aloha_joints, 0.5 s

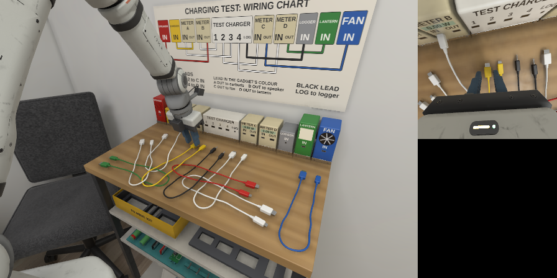R joints 33 34 108 -10 25 24, 530 -321 28, 17 -19 -97, -75 -66 0, 27. Torso joints 426. Base. Camera -108 -260 398, 85 -16 -50, -21 -98 -5
[0.572, 0.586, 1.878, -0.169, 0.433, 0.421, 0.24, 0.426, 0.000, 0.000, 0.000]

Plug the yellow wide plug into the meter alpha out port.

[0.571, 0.613, 1.883, -0.182, 0.401, 0.436, 0.24, 0.426, 0.000, 0.000, 0.001]
